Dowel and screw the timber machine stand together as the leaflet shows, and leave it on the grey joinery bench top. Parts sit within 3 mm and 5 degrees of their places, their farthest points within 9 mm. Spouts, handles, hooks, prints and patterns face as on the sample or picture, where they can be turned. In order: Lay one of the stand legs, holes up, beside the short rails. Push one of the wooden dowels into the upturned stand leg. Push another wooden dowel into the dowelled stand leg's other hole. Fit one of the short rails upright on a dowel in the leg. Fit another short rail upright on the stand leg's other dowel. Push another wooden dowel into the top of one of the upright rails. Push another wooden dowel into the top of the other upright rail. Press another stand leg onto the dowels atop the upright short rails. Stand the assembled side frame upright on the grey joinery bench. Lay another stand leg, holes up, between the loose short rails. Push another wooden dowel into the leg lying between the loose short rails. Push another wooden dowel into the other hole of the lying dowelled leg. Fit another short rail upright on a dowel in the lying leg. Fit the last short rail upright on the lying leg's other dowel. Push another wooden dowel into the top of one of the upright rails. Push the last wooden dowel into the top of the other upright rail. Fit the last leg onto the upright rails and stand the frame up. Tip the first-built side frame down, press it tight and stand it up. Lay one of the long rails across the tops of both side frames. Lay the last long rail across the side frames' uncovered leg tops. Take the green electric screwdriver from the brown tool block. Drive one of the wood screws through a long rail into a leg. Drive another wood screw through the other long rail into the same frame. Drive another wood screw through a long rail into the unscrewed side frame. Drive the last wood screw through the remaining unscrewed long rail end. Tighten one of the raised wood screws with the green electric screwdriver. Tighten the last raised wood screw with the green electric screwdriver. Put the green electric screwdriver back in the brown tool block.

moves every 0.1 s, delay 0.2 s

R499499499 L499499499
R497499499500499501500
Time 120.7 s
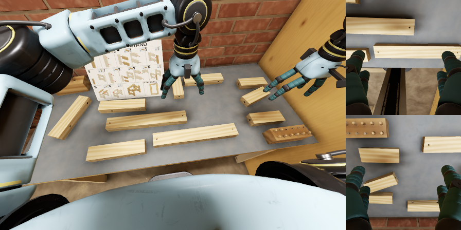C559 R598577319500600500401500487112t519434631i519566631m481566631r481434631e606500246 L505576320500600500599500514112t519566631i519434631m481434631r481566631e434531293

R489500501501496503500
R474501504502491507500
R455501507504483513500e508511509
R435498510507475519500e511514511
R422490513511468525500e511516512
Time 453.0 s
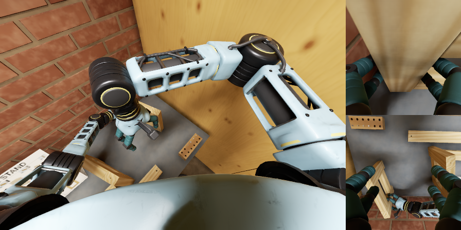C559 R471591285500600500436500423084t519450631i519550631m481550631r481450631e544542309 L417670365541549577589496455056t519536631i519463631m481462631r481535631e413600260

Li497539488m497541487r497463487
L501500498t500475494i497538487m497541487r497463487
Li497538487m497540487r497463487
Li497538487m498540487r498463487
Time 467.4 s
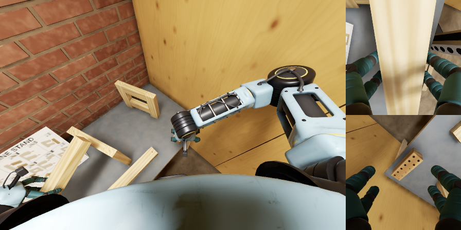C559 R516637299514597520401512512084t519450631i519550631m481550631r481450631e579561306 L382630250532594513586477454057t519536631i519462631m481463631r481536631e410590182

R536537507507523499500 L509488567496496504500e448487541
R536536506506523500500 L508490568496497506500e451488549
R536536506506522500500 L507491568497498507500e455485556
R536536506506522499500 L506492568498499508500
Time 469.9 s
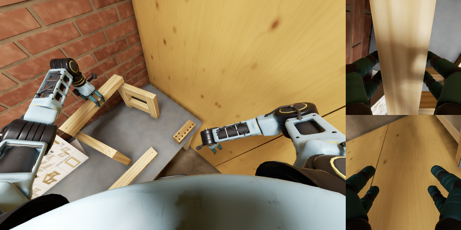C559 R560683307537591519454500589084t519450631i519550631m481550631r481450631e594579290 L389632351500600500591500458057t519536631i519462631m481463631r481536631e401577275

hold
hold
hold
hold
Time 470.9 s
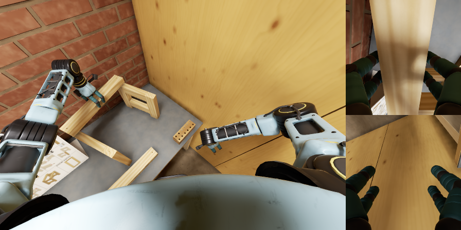C559 R560683307537591519454500589084t519450631i519550631m481550631r481450631e593579290 L389634351500600500591500458057t519536631i519462631m481463631r481536631e401577275

hold
hold
hold
L500499498t500492499i500513498m500513498r500488498
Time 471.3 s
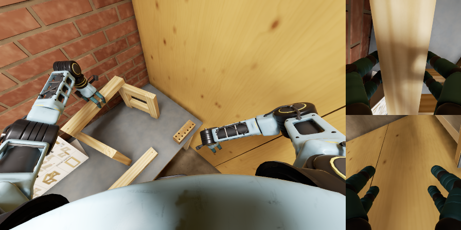C559 R560683307537591519454500589084t519450631i519550631m481550631r481450631e593579290 L389635351499600500591500458057t519536631i519462631m481463631r481536631e401577275

Lt500501500i500501500m500501500r500501500
Lt500502500i500498500m500498500r500502500
Lt500504500i500496500m500496500r500504500
Lt500510500i500490500m500490500r500510500
Lt500510500i500490500m500490500
Lt500506500i500495500m500495500r500507500
hold
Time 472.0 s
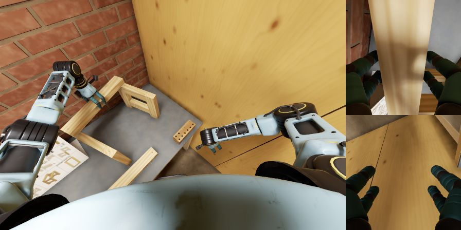C559 R560683308537591519454500589084t519450631i519550631m481550631r481450631e593579290 L389635351499600500591501458072t519543631i519456631m481456631r481543631e401577275

Li500501500r500501500
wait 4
L500500498
hold
hold
hold
R497487501498500503500 L501487498
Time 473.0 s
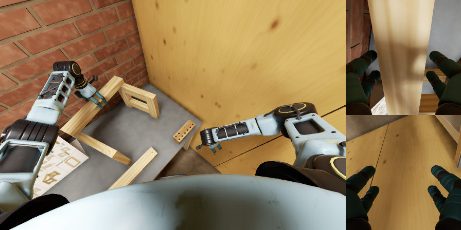C559 R560683308537591519454500589084t519450631i519550631m481550631r481450631e593579290 L389636351499600500591501458078t519547631i519453631m481453631r481547631e401577275

R492474505496501507500 L501472498500501500500
R483461511493501512500 L502457498499503501500
R474454515491502515500e514471504 L504448496498505503500t500493501i500505500m500506500r500494500
R465451517491502515500 L508441492496510506500t500487501i500512500m500512500r500488500
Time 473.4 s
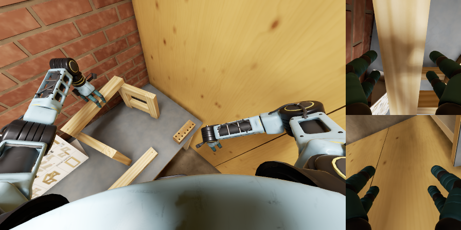C559 R557676309531594515454501589084t519450631i519550631m481550631r481450631e597574290 L389628351499600500590501456078t519547631i519453631m481453631r481547631e400576275

R460450517491502515500 L513439486494515508500t500487500r500488500
R457451515492502513500 L519439478494520509500t500500499i500501500m500501500r500499500e487482498
R455452513494502510500 L522443470496522509500t500496499i500508499m500508499r500492499e477479489
R453453509496501506500 L520452460498522508500t500498500i500505500m500505500r500496500e467476477
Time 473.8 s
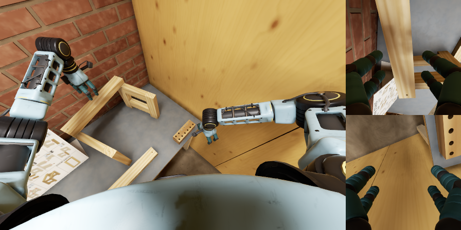C559 R544659315514599505456502590084t519450631i519550631m481550631r481450631e599566292 L392607347490599496582506443057t519535631i519462631m481462631r481537631e396571274

R453453506 L512463452500521506500t500493500i500508499m500508499r500492499e463477468
R452452503501499498500 L500480449502520505500t500499500i500502500m500502500r500499500e460477456
R452452501504497494500 L489495450503519503500e463482449
R452452497506497490500 L485509457502517502500t500501500e470488449
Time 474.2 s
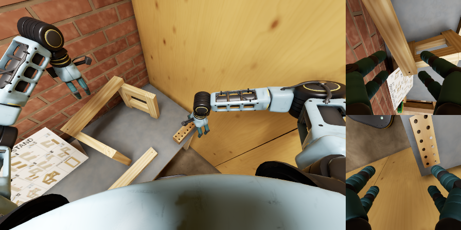C559 R527642318510600501457503590084t519450631i519550631m481550631r481450631e591562299 L397593333480598501563514424048t519532631i519468631m481468631r481532631e383563264

R453452494508498487500 L485516467502513501500m500499500e480492459
R456452490510499485500 L491513480
R461453487510499484500 L497507491500503500500
R471458485509499486500e443476511 L501501497500501500500
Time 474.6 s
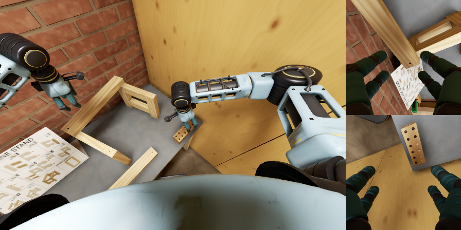C559 R511625317524597511454501589084t519450631i519550631m481550631r481450631e573557308 L392597321478597508549518415050t519533631i519467631m481467631r481533631e375559248

R481467486507499489500e456473506
R491480490e476477503
hold
hold
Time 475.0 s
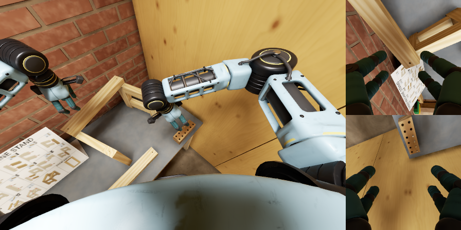C559 R503613313537591520453500588084t519450631i519550631m481550631r481450631e558549311 L392598321478597508548518414050t519533631i519467631m481467631r481533631e375559247

R502499499
hold
hold
hold
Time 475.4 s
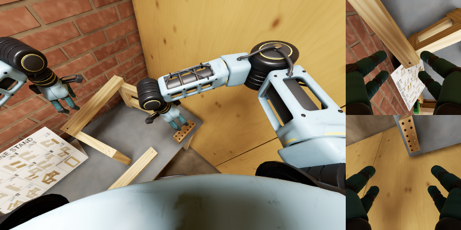C559 R502611312537591520453500589084t519450631i519550631m481550631r481450631e557547311 L392597321478597508548518414050t519533631i519467631m481467631r481533631e375559247

B500502501
B498506503
B496513506
B494521509
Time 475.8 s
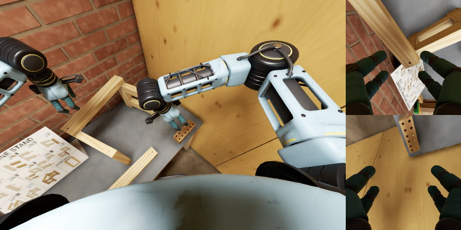C559 R502611312537591520453500589084t519450631i519550631m481550631r481450631e556547311 L392597321478597508548518414050t519533631i519467631m481467631r481533631e374559247

B492528512
B489535516
B487540519
B486546521
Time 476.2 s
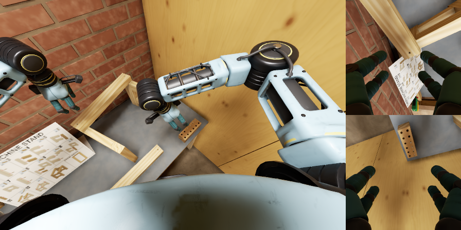C559 R502611312537591520453500589084t519450631i519550631m481550631r481450631e556547310 L392597320478597508548518414050t519533631i519467631m481467631r481533631e374559246

B484550522
B483554524
B482557526
B481559527
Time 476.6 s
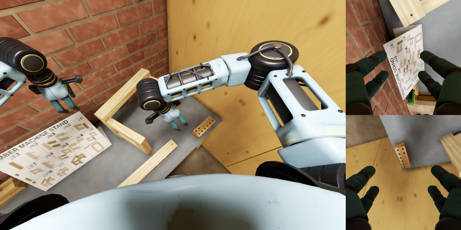C559 R502611312537591520453500589084t519450631i519550631m481550631r481450631e556547311 L392597321478597508548518414050t519533631i519467631m481467631r481533631e374559247

B480561528
B480562528
B480562528
B481560528
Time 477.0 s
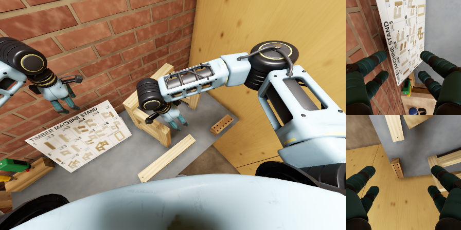C559 R502611312537591520453500589084t519450631i519550631m481550631r481450631e557547311 L392597321478597508548518414050t519533631i519467631m481467631r481533631e375559247

L502499499 B482558527
B483555525
R503500500500500500500 B483552524
B485548522
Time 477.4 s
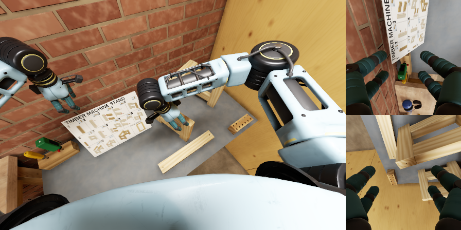C559 R503611312537591520453500589084t519450631i519550631m481550631r481450631e561547312 L393597321478597508548518414050t519533631i519467631m481467631r481533631e379559250

B487543519
B489537517
B490530514
B492524511
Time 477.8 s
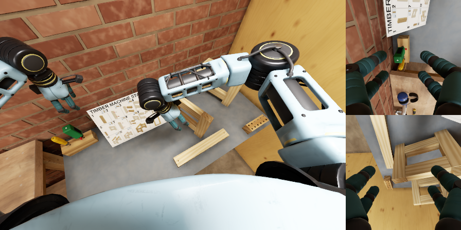C559 R503611313538591520453500588084t519450631i519550631m481550631r481450631e560547312 L393597321478597508548518414050t519533631i519467631m481467631r481533631e378559250

B495517507
B497510505
hold
hold
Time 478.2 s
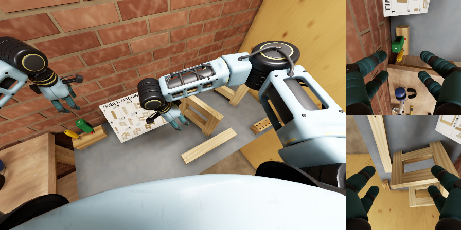C559 R503611313538591520453500589084t519450631i519550631m481550631r481450631e558547312 L393597321478597508548518414050t519533631i519467631m481467631r481533631e376559248

hold
hold
hold
hold
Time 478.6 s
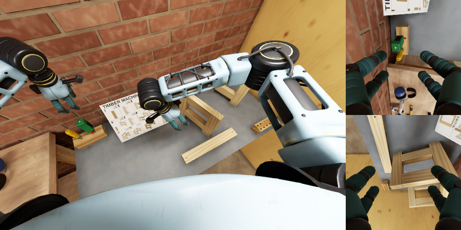C559 R502611312537591520453500589084t519450631i519550631m481550631r481450631e556547311 L392597321478597508548518414050t519533631i519467631m481467631r481533631e374559247

hold
hold
hold
R511510500500500501500t500502500i500496500m500496500r500504500e507496500
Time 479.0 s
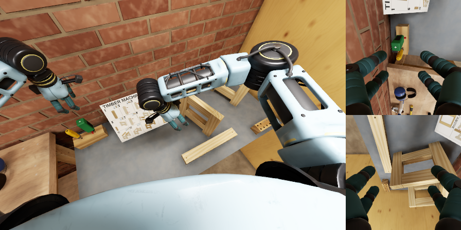C559 R503611312537591520453500589084t519450631i519550631m481550631r481450631e557547311 L392597321478597508548518414050t519533631i519467631m481467631r481533631e375559247

R520522500499500502500t500511500i500483500m500483500r500517500e515495499
R532535500498500503500t500506501i500491501m500491501r500509501
R540544500498500504500t500499500i500503500m500503500r500497500
R545550499498500505500
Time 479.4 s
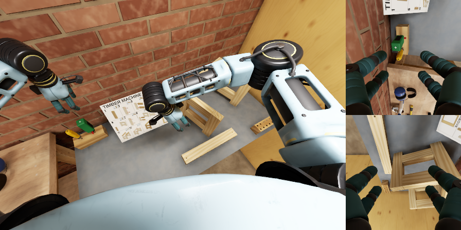C559 R508618313536591519453500588066t519457632i519540631m481540631r481460631e561546311 L392597321478597508548518414050t519533631i519467631m481467631r481533631e375559247

R546553499498500505500
R545553498498500504500
R544553497
R543553496499500501500
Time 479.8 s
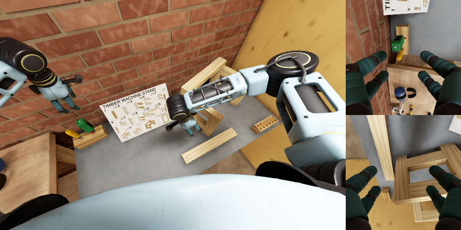C559 R521634313531593517454500589079t519452631i519547631m481547631r481453631e572551309 L392597321478597508548518414050t519533631i519467631m481467631r481533631e375559247

R543554496
R543554495500500500500
R543554495501500499500
R542554494502500498500e517530482
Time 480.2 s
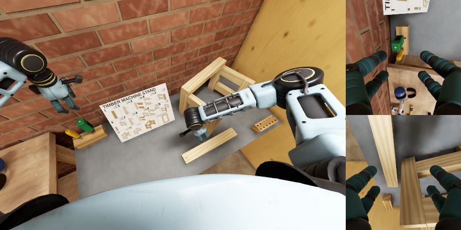C559 R538655312530594515454501589080t519452631i519548631m481548631r481452631e585561303 L392597321478597508548518414050t519533631i519467631m481467631r481533631e375559247

R541555493502500497500e514533480
R540555492502500496500e508534481
R537554492503500496500e505533480
R529547493503500496500e500530484
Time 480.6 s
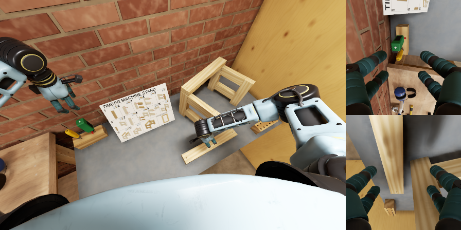C559 R552675310534593517454501589080t519452631i519548631m481548631r481452631e589572297 L392597321478597508548518414050t519533631i519467631m481467631r481533631e374559247

R520537494e496524489
R510522497
hold
R501502499
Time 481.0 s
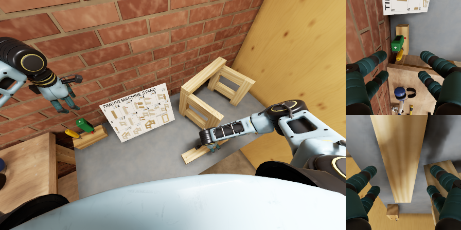C559 R560689308537591519454500589080t519452631i519548631m481548631r481452631e589580292 L392596321478597508548518414050t519533631i519467631m481467631r481533631e374559247

hold
hold
R502510499501500500500
R503519498t500505500i500494500m500495500r500506500
R502526498t500511500i500488500m500489500r500512500
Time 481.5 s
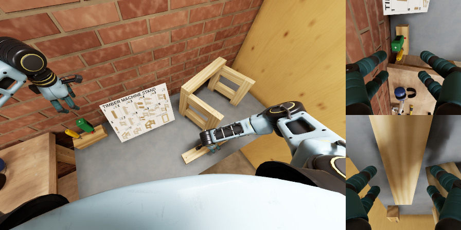C559 R561690308537591519454500589080t519452631i519548631m481548631r481452631e588581292 L392596321478597508548518414050t519533631i519467631m481467631r481533631e375559247

R501526498t500511500m500488500
R500518499t500501500i500499500m500499500r500501500
Rt500504499i500493499m500493499r500507499
R500502499500500500500t500510499i500484498m500484498r500516498
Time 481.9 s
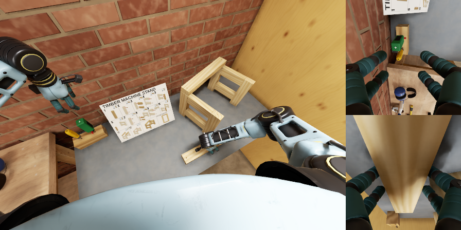C559 R561699308537591520454500589062t519461631i519539631m481539631r481461631e584587290 L392597321478597508548518414050t519533631i519467631m481467631r481533631e375559247

R501500499t500517497i500474495m500474495r500526495
hold
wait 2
R501489499
R501477498
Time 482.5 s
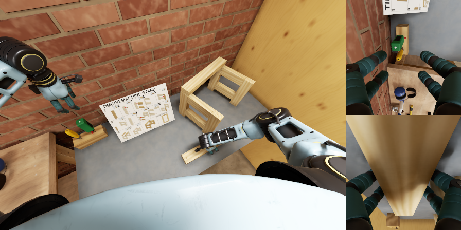C559 R561700308538591520454500589057t519464631i519537631m481537631r481464631e584587290 L392597321478597508548518414050t519533631i519467631m481467631r481533631e375559247

R501462495e519477505
R501452489e523472504
R502442483e528468500
R503438480e531468495
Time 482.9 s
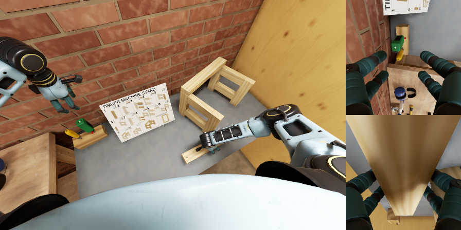C559 R561691307537591520454500589057t519464631i519537631m481537631r481464631e588583291 L392597321478597508548518414050t519533631i519467631m481467631r481533631e374559247

R505436479e534471487
R508436481e536474479
R511435486e535472476
R514435492
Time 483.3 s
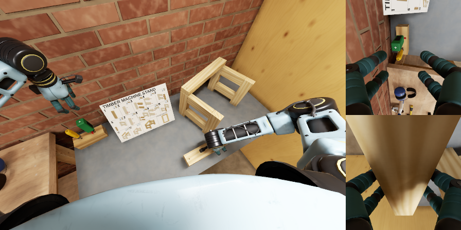C559 R563667300537591520454500589057t519464631i519537631m481537631r481464631e602570287 L392597321478597508548518414050t519533631i519467631m481467631r481533631e374559247

R517437502499499499500
R520439512498497499500
R522445525496495499500
R524450535496494499500
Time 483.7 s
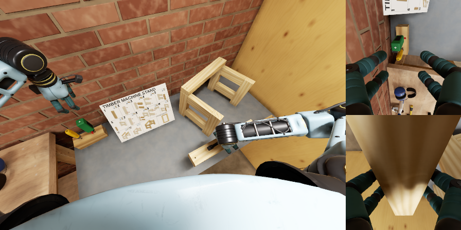C559 R568645300536591519453500588057t519464631i519537631m481537631r481464631e614559277 L392597321478597508548518414050t519533631i519467631m481467631r481533631e374559247

R525459544496493500500
R525467551497493500500
R524475556498492500500
R523480559499492500500
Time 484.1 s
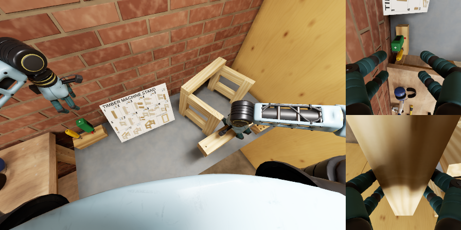C559 R576631314535592517446505584057t519464631i519537631m481537631r481464631e619552269 L392597321478597508548518414050t519533631i519467631m481467631r481533631e374559248

R522486560501492500500
R521490560502493500500e491494520
R520495561504493499500
R519499561505492499500
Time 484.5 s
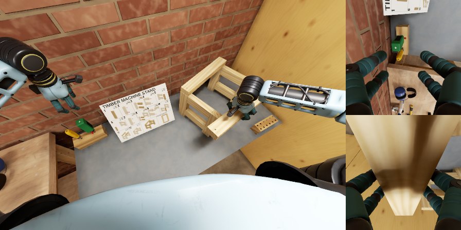C559 R583626333533593518439506579057t519464631i519537631m481537631r481464631e618550271 L392597321478597508548518414050t519533631i519467631m481467631r481533631e374559247

R518504560506492499500
R516508557507493500500
R513512545506495500500
R509514532
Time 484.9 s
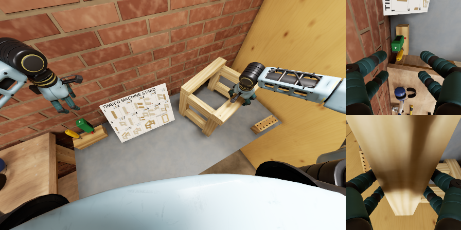C559 R591628357531591526431502573057t519464631i519537631m481537631r481464631e612550281 L392597321478597508548518414050t519533631i519467631m481467631r481533631e374559247

R504510516502498499500
hold
hold
hold
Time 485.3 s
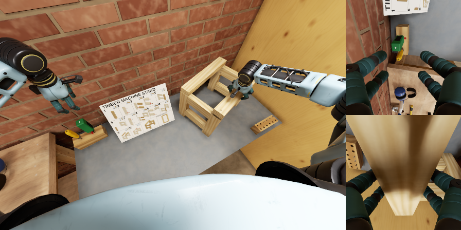C559 R593632366530591530429500571057t519464631i519537631m481537631r481464631e608552285 L392597320478597508548518414050t519533631i519467631m481467631r481533631e374559246

hold
hold
hold
hold
hold
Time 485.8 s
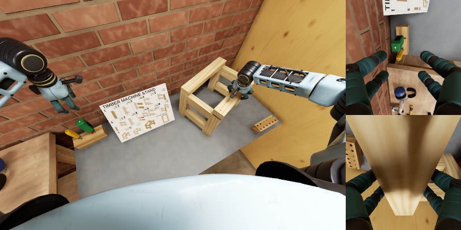C559 R593632366530590530429500571057t519464631i519537631m481537631r481464631e608552285 L392597321478597508548518414050t519533631i519467631m481467631r481533631e374559247

hold
R499501498
R499504499501501500500
R499507499
R499506499
hold
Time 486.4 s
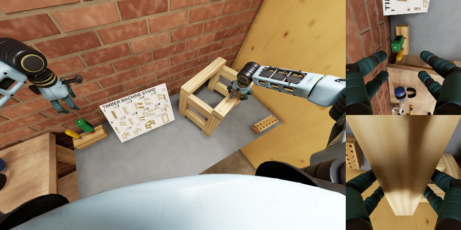C559 R593634366530590530430500571057t519464631i519537631m481537631r481464631e608553286 L392597321478597508548518414050t519533631i519467631m481467631r481533631e374559247

hold
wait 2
R500500499t500507500i500488499m500488499r500512499
Rt500500501i500501500m500499500r500499500
Rt500498500i500502500m500502500r500498500
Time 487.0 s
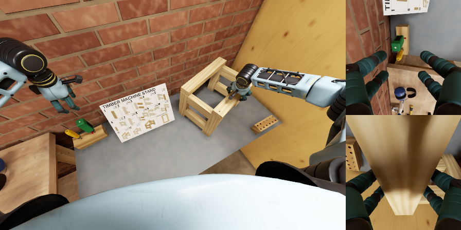C559 R593635366530590531430500571057t519464631i519537631m481537631r481464631e608553286 L392597321478597508548518414050t519533631i519467631m481467631r481533631e374559247

Rt500496500i500504500m500504500r500496500
Rt500490500i500510500m500510500r500490500
Rt500490500
Rt500494500i500506500m500505500r500494500
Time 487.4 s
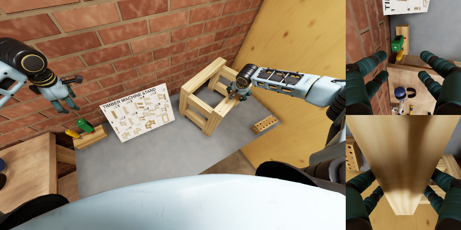C559 R593635366531590531430500571064t519460631i519540631m481540631r481461631e608554286 L392597321478597508548518414050t519533631i519467631m481467631r481533631e374559247

Rt500499500i500501500
hold
hold
R500486499 L493509500499504499500
R499472499 L486519502498508498500
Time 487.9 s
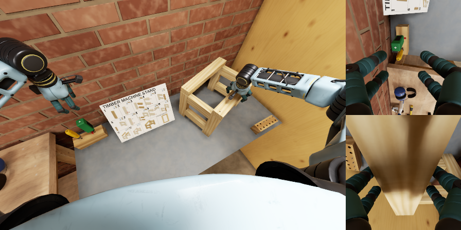C559 R593635366531590531430500571078t519453631i519547631m481547631r481453631e608554286 L392597321478597508548518414050t519533631i519467631m481467631r481533631e374559247

R498458500e505485496 L479530503497513497500
R497452500 L474536504497517496500
R495454502 L472540505497519496500
R494462504 L471541505496520495500
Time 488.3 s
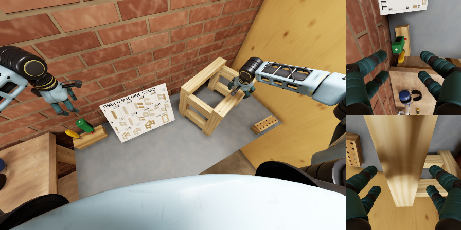C559 R593623366530590531430499571078t519453631i519547631m481547631r481453631e610549284 L386606322482598507537514408050t519533631i519467631m481467631r481533631e374560245

R495476503 L472542505496520495500
L473541506496521495500
L474542506497521496500
L475542505497521496500
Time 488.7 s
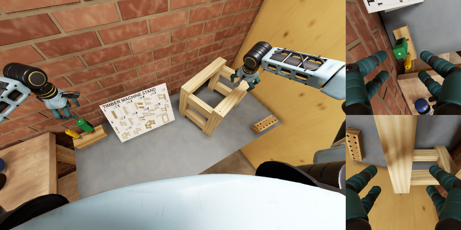C559 R591613368530590531430500571078t519453631i519547631m481547631r481453631e610547284 L376620325490599505515507401050t519533631i519467631m481467631r481533631e375563245

L476543504496520496500
L478542504496520496500
L483538503497517497500
L489532502498513498500
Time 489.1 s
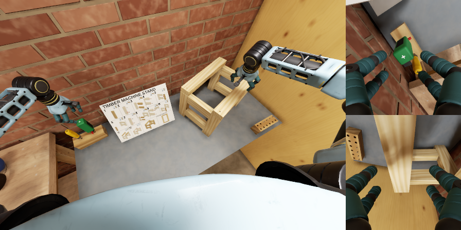C559 R591613368531590531430500571078t519453631i519547631m481547631r481453631e610547284 L368635327497600502490502400050t519533631i519467631m481467631r481533631e378568250

L495520500499508499500
hold
hold
hold
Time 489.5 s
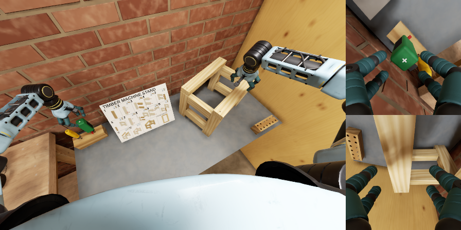C559 R591613367531590531430500571078t519453631i519547631m481547631r481453631e610547284 L365644327500600500478500402050t519533631i519467631m481467631r481533631e381571253

R500499499
L500501499
L500510499
L499520498501500500500
